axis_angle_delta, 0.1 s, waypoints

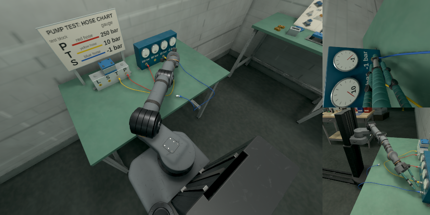R 720 -564 866, 67 -63 -40, -73 -45 -51, 28. Base. Camera -4 126 1518, 44 -34 -83, -61 -79 0

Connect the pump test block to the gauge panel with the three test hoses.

position: -5.7 3.4 1.8; rotation: 0.58 0.81 0.11 15.5; gripper: 3.4
base: 0.0 0.0 0.0
